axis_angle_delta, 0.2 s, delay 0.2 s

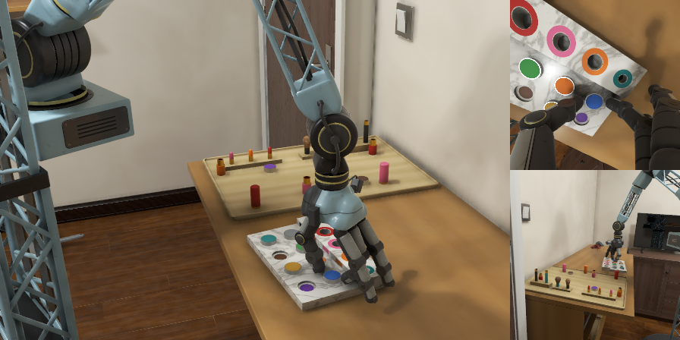R 342 -531 43, 1 -2 -100, 19 -98 3, 39, tips 0 -33 175, 30 100 175, 0 29 177, -30 99 175. Camera -374 -1220 690, 56 72 -41, 78 -63 -4

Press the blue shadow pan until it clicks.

position: 0.3 -1.5 1.5; rotation: -0.98 -0.20 0.01 2.2; gripper: 4.1; thumb: 0.0 -0.1 0.1; index: 0.0 1.5 -1.0; middle: 0.0 0.1 0.0; ring: 0.0 1.3 -0.8
